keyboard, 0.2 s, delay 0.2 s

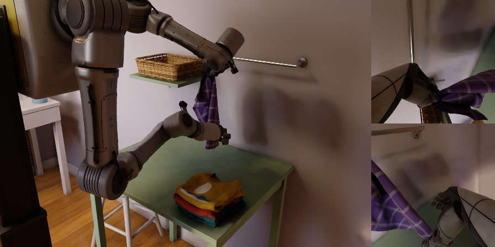R 101 491 1126, 6 62 79, 100 0 -8, 85, tips 10 0 134, 25 101 135, 6 101 135, -11 102 131. L 105 270 1241, -59 64 50, -65 0 -76, 0, tips 18 -46 135, 26 -57 137, 5 -54 136, -11 -51 131. Base. Camera 662, 0 36 93, 100 0 0

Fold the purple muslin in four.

R> d4 f10 w13 x1
